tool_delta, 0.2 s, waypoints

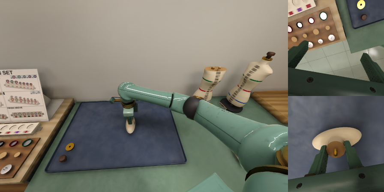R -79 508 371, -2 100 -1, -6 1 100, 35. L -533 263 178, 0 100 0, 88 0 -48, 110. Base. Camera 579, 0 67 75, 100 0 0

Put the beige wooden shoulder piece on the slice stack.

R485504461500499502490 L500500500 B500500500
